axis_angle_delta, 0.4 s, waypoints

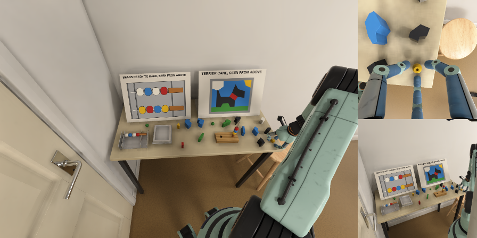R 203 -539 780, 24 -8 -97, -73 -67 -13, 35, tips 0 -26 147, 23 13 147, -22 13 146. Base. Camera 41 173 1519, 58 -31 -75, -47 -88 0

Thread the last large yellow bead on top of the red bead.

position: 0.0 0.0 -0.5; gripper: 2.2; thumb: 0.0 0.8 0.0; index: -0.8 -0.5 0.0; middle: 0.6 -0.3 0.1
base: 0.0 0.0 0.0
